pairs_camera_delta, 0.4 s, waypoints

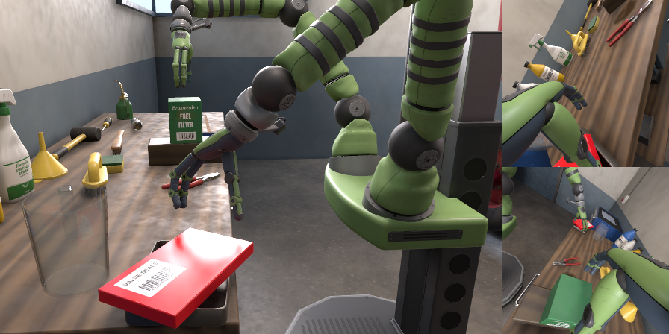R -205 -268 1293, 0 96 29, -3 29 -96, 118, tips 15 -27 141, 23 109 144, 6 110 144. L -82 75 772, -17 99 -2, 85 14 -51, 117, tips 15 30 140, 23 -102 144, 6 -102 143. Camera 374, 0 -96 -29

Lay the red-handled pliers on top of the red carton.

R: position x=+6 y=-22 z=+19 rotation rx=+0.0 ry=+18.3 rz=+5.9 thumb thumb_x=+0 thumb_y=+0 thumb_z=+0 index index_x=+0 index_y=+0 index_z=+0 middle middle_x=+0 middle_y=+0 middle_z=+0 | L: position x=-25 y=-34 z=+102 rotation rx=+4.6 ry=+7.9 rz=-2.7 grip=-28 thumb thumb_x=+0 thumb_y=-18 thumb_z=+4 index index_x=+0 index_y=+13 index_z=+0 middle middle_x=+1 middle_y=+12 middle_z=+0
